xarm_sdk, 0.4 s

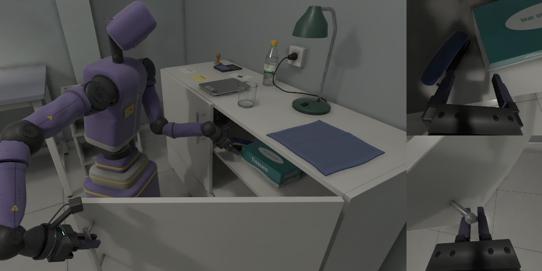R 255 -456 157, 38 65 -66, 86 -51 0, 12. L 475 211 60, 56 48 -67, 48 -85 -20, 68. Camera 629 -755 679, -26 83 -50, 95 30 0
right.set_servo_cartesian([254.8, -455.5, 157.4, -180.0, -48.9, 59.3])
right.set_gripper_position(147)
left.set_servo_cartesian([474.7, 210.8, 59.7, -163.3, -45.2, 17.5])
left.set_gripper_position(850)

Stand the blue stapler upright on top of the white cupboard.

right.set_servo_cartesian([257.2, -453.5, 157.2, -179.8, -49.3, 59.2])
right.set_gripper_position(0)
left.set_servo_cartesian([464.4, 216.4, 63.7, -161.1, -42.7, 20.8])
